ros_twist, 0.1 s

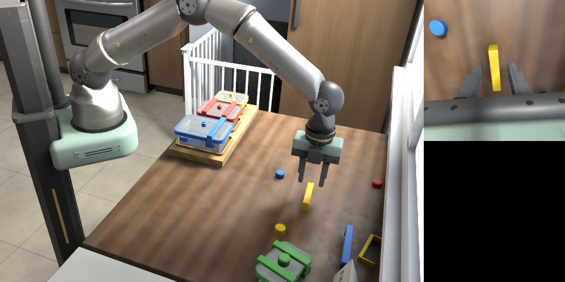R 489 -457 64, 0 0 -100, 74 -67 0, 40. Base. Camera -36 -1087 686, 31 78 -55, 93 -37 1

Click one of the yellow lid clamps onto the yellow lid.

twist: {linear: {x: 0.000, y: 0.000, z: -0.035}, angular: {x: 0.00, y: 0.00, z: 0.00}}
gripper: {position: 0.040}
cmd_vel: {linear: {x: 0.000, y: 0.000}, angular: {z: 0.00}}
